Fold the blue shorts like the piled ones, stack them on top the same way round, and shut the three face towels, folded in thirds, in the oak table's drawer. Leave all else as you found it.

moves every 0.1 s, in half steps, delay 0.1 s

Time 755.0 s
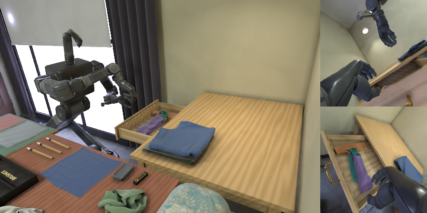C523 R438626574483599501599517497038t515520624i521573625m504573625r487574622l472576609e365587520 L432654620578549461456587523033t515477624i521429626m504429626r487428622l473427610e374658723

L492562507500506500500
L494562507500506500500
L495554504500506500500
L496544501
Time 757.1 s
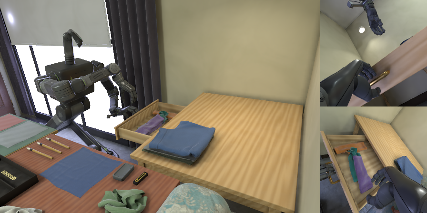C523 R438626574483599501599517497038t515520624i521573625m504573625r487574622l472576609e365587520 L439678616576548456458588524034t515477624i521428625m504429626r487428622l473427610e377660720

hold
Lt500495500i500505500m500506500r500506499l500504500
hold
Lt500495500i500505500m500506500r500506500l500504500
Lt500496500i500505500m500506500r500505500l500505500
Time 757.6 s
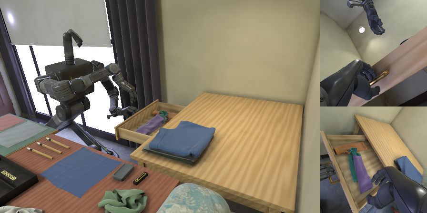C523 R438626574483599501599517497038t515520624i521573625m504573625r487574622l472576609e365587520 L439678616576548456458588524024t515473624i521433625m504435626r487434621l473430610e377660719

Lt500496500i500505500m500506500r500505500l500505500
Lt500496500i500505500m500506500r500505500l500505500
Lt500496500i500505500m500506499r500505500l500506500
Lt500496500i500505500m500506499r500505500l500506500
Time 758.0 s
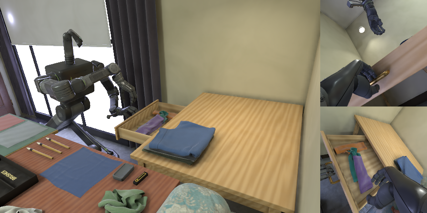C523 R438626574483599501599517497038t515520624i521573625m504573625r487574622l472576609e365587520 L439678616576548456458588525012t515468624i521439625m504443626r487441622l473437610e377660719

Lt500495500i500505500m500506500r500505500l500506500
Lt500495500i500505500m500505500r500505500l500506499
Lt500495500i500505500r500505500l500506499
Lt500500499i500506500
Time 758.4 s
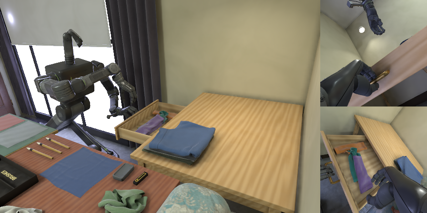C523 R438626574483599501599517497038t515520624i521573625m504573625r487574622l472576609e365587520 L439678616576548456458588525002t515464625i521445626m504449625r487446622l473444609e377660719

Lt501492497i500504498m501502499r500506500l500501500
Lt502480492i499508495m501504497l500501500
Lt504470487i499512493m501507496r501505498l500502500
Lt503471487r502506497l500503499
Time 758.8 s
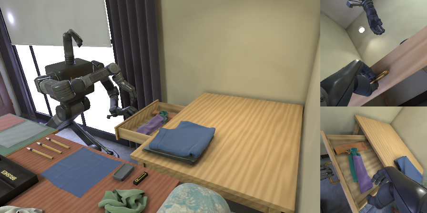C523 R439626574483599501599517497038t515520624i521573625m504573625r487574622l472576609e365587520 L439678616576549456458587525000t515461623i521450624m505452623r487450623l472444610e377660719

Lt503473487r502506497l501504499
Ll501505498
hold
L496492501498500501500 B502500500
Ll501504499 B504500500
Lm500504498 B505500500
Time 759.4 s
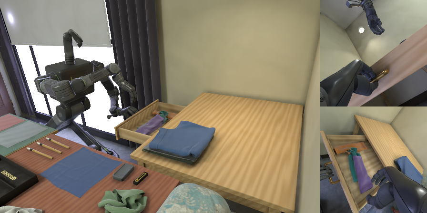C523 R439626574483599501599517497038t515520624i521573625m504573625r487574622l472576609e365586520 L439678616576548456459587525000t515460623i522450624m505453623r488451622l472445609e378660719

L499494498i498508496 B506500500
Li498509495r500503499l501504499 B508500500
Lt504473487i498510495m500504498l500502499 B509500500
Ll500501500 B510500500
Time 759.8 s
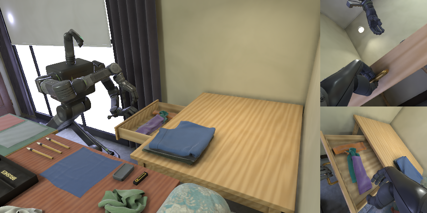C523 R441626573483599501599517497038t515520624i521573625m504573625r487574622l472576609e368586519 L441679615575549456458587525000t515459623i522451623m505454623r488455620l473447609e380660718

Lr500501500 B510500500
B511500500
B511500500
Ll500501500 B511500500
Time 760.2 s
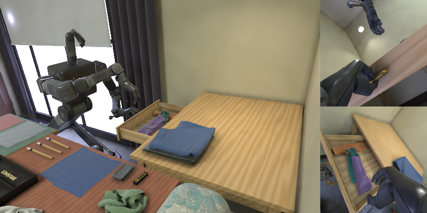C523 R444626571483599501599517497038t515520624i521573625m504573625r487574622l472576609e371586517 L444679613575549456458587525000t515459623i522451623m504454623r488456620l473447609e383660716

B511500500
B510500500
Ll500502499 B510500500
B509500500
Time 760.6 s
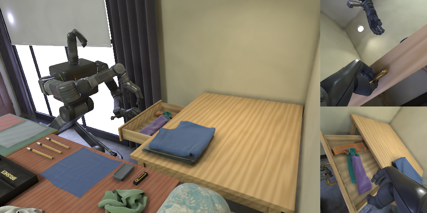C523 R448626568483599501599517497038t515520624i521573625m504573625r487574622l472576609e375586515 L448679611575549456458587525000t515459623i522451623m504454623r488456620l473447609e387660714

B509500501
B508500501
B507500500
B505500500
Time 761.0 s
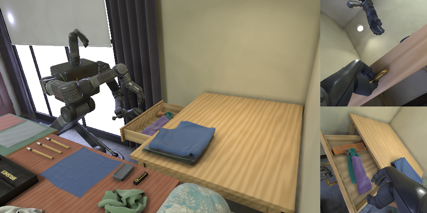C523 R452626567483599501599517497038t515520624i521573625m504573625r487574622l472576609e379586513 L451679609575549456458587525000t515459623i522451623m504454623r488456620l472448609e390660712

B503501500
B502501500
hold
B501500500
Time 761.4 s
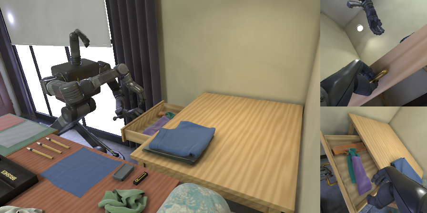C523 R453626566483599501599517497038t515520624i521573625m504573625r487574622l472576609e380586512 L452679608575549456458587525000t515459623i522451623m504454623r488456620l473448609e391660712

B502500500
B504500500
B506500500
B507500500
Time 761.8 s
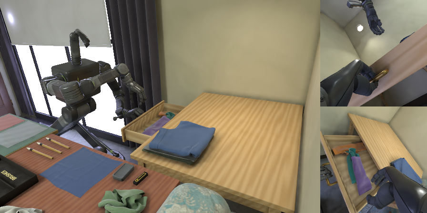C523 R453626566483599501599517497038t515520624i521573625m504573625r487574622l472576609e381586512 L453679608575549456458587525000t515459623i522451623m504454623r488456620l473448609e392660711

B508500500
B508500500
B509500500
B510500500
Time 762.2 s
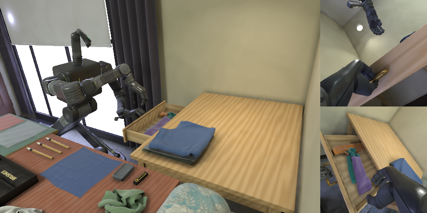C523 R456626564483599501599517497038t515520624i521573625m504573625r487574622l472576609e383587510 L456679606575549456458587525000t515459623i522451623m504454623r488456620l473448609e395660710

B511500501
B511500501
B511500500
B511500500
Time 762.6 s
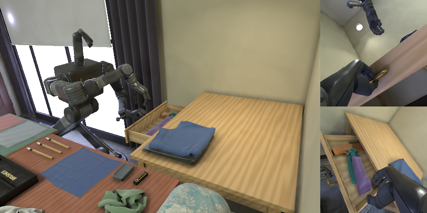C523 R460626562483599501599517497038t515520624i521573625m504573625r487574622l472576609e387587508 L459679604575549456458587525000t515459623i522451623m504454623r488456620l473448609e398660707

B510500500
B510500500
B508500500
B507500500
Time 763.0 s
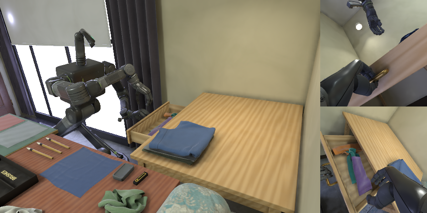C523 R464626560483599501599517497038t515520624i521573625m504573625r487574622l472576609e391587506 L463679602575549456458587525000t515459623i522451623m504454623r488456620l473448609e402660705

B506500500
B505500500
B504500500
hold
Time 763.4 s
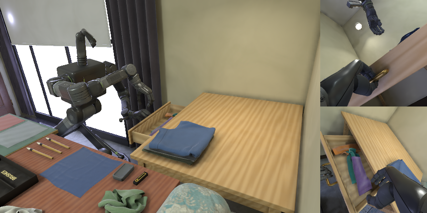C523 R466626559483599501599517497038t515520624i521573625m504573625r487574622l472576609e393586505 L465679601575549456458587525000t515459623i522451623m504454623r488456620l473448609e404660704

hold
B502500500
B504500500
B506500501
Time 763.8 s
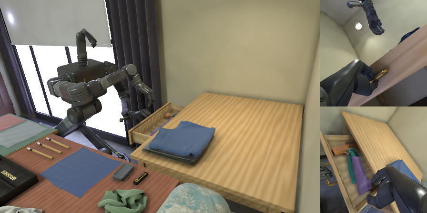C523 R467626558483599501599517497038t515520624i521573625m504573625r487574622l472576609e394587504 L466679600575549456458587525000t515459623i522451623m504454623r488456620l473448609e405660704

B508500501
B509500500
B510500500
B510500500
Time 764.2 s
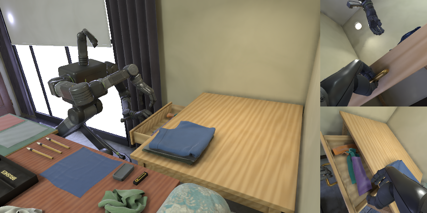C523 R470626556483599501599517497038t515520624i521573625m504573625r487574622l472576609e397587502 L469679598575549456458587525000t515459623i522451623m504454623r488456620l473448609e408660702

B510500500
B510500500
B509500500
B507500500
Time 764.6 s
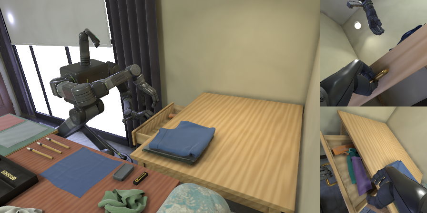C523 R473626554483599501599517497038t515520624i521573625m504573625r487574622l472576609e401587500 L472679596575549456458587525000t515459623i522451623m504454623r488456620l473448609e412660700

B505500500
hold
hold
hold
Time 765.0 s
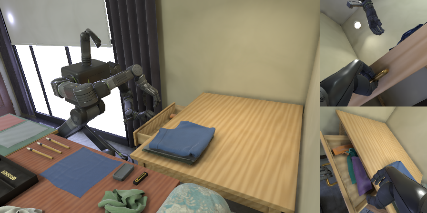C523 R475626553483599501599517497038t515520624i521573625m504573625r487574622l472576609e402586500 L474679595575549456458587525000t515459623i522451623m504454623r488456620l473448609e413660699

L498498501500500500500
B501500500
B502500500
B504500500
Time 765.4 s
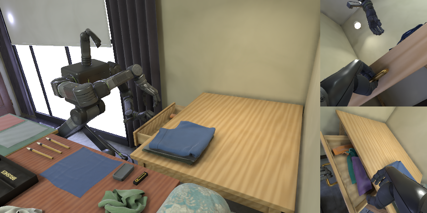C523 R475626553483599501599517497038t515520624i521573625m504573625r487574622l472576609e402586499 L474679595575548456458587525000t515458622i522451623m504454623r488456620l472447609e413660699

B505500500
B507500500
B508500500
B509500499
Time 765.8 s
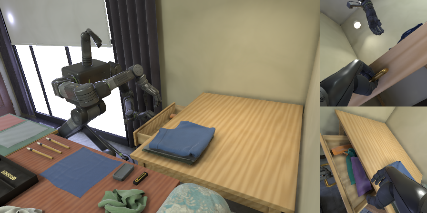C523 R477626553483599501599517497038t515520624i521573625m504573625r487574622l472576609e404587499 L475679595575549456458587525000t515458622i522451623m504454623r488456620l473449608e414660698

Lt504475488 B510500499
B510500499
B511500500
B511500500
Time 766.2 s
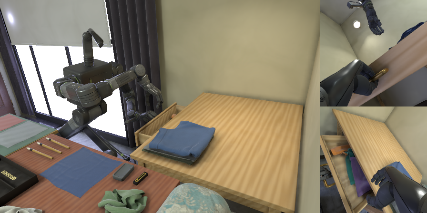C523 R480626551483599501599517497038t515520624i521573625m504573625r487574622l472576609e407587497 L478679593575549456458587525000t515458622i522451623m504454623r488456620l473449608e418660696

B511500500
B510500499
B510500499
B509500500
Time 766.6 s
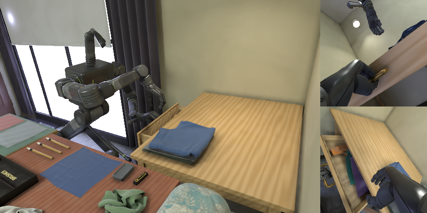C523 R484626548483599501599517497038t515520624i521573625m504573625r487574622l472576609e411587494 L482679590575549455458587525000t515458622i522451623m504454623r488456620l473449608e422660694

B508500500
B507500500
L503492497 B506500500
B504500500
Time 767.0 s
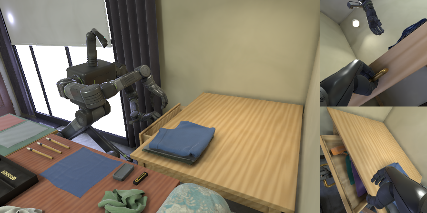C523 R487626546483599501599517497038t515520624i521573625m504573625r487574622l472576609e414587492 L486679589575549455458587525000t515458622i522451623m504454623r488456620l473449608e425660692

B502500500
hold
B501500500
B503500500
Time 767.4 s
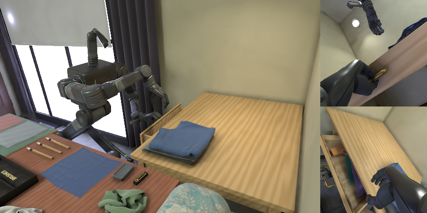C523 R488626546483599501599517497038t515520624i521573625m504573625r487574622l472576609e415587492 L486679588575549455458587525000t515458622i522451623m504454623r488456620l473449608e426660691

B505500500
B506500500
B507500500
B508499499
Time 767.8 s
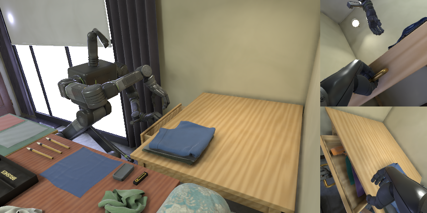C523 R489626545483599501599517497038t515520624i521573625m504573625r487574622l472576609e416587491 L488679587575549455458587525000t515458622i522451623m504454623r488456620l473449608e427660691

B509499499
B510500500
B511500500
B511500500
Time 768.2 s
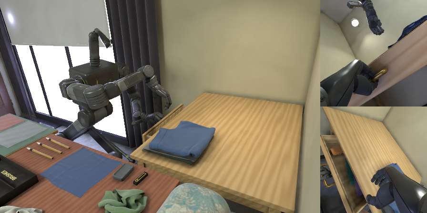C523 R493626543483599501599517497038t515520624i521573625m504573625r487574622l472576609e420587489 L491679585575549455458587525000t514458622i522452623m504454623r488456620l473449608e431660688

B511500499
B510500500
B509500500
B509500500
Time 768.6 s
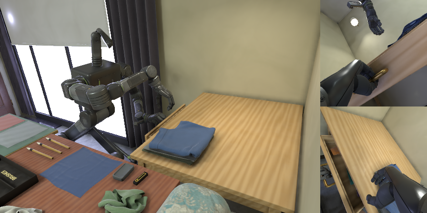C523 R497626540483599501599517497038t515520624i521573625m504573625r487574622l472576609e424587486 L495679583575549455458587525000t514458622i522452623m504454623r488456620l473449608e435660686

B508500499
B506500499
B505500500
hold
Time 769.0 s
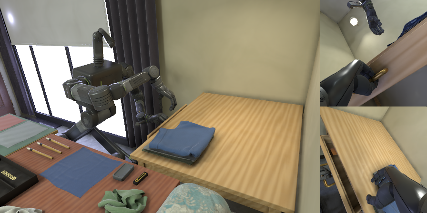C523 R499626539483599501599517496038t515520624i521573625m504573625r487574622l472576609e426587485 L498679581575549455458587525000t514458622i522452623m504454623r488456620l473449608e438660684

B502500500
hold
B503500500
B505500500
